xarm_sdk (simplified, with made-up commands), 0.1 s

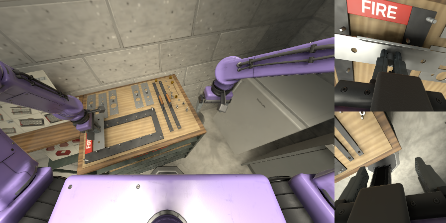R 406 -195 197, 0 0 -100, 0 -100 0, 94. L 358 376 73, 1 0 -100, 95 31 1, 14. Base. Head 0 58. Camera 119 0 631, 53 0 -85, 0 -100 0
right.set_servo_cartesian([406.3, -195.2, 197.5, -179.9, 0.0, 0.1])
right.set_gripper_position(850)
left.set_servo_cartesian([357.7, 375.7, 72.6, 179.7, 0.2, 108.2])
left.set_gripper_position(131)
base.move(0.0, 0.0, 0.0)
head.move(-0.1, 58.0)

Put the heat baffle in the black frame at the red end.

right.set_servo_cartesian([406.3, -195.4, 197.4, -179.9, -0.1, 0.1])
left.set_servo_cartesian([322.8, 387.0, 70.5, 180.0, 0.0, 108.3])
left.set_gripper_position(0)
